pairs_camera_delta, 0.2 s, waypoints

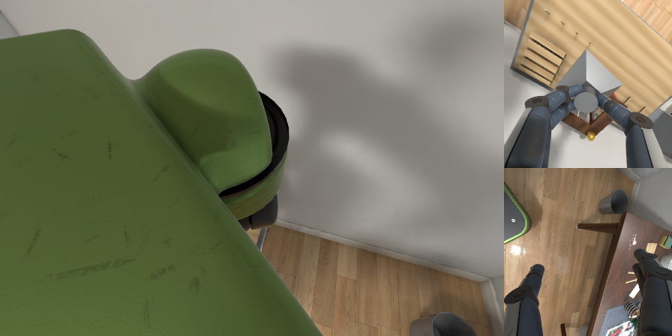R 406 717 579, 43 51 75, 90 -28 -33, 126, tips 0 -75 146, 12 74 147, -12 74 147. L -204 -104 933, 4 58 81, -98 18 -8, 16, tips 0 17 145, 12 -16 146, -12 -17 146. Base. Head 68 55. Camera 998, 0 -58 -82

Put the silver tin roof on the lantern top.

R: position x=+0 y=+0 z=+0 rotation rx=+0.0 ry=-0.3 rz=-0.3 index index_x=+0 index_y=+0 index_z=+0 middle middle_x=+0 middle_y=+0 middle_z=+0 | L: position x=-20 y=-51 z=+49 rotation rx=+0.2 ry=-0.9 rz=-0.8 grip=-15 thumb thumb_x=+0 thumb_y=-15 thumb_z=-6 index index_x=+0 index_y=+12 index_z=-4 middle middle_x=+0 middle_y=+13 middle_z=-5 | base forward=+0 left=+0 turn_left=+0.0 | head pan=-0.3 tilt=+0.0
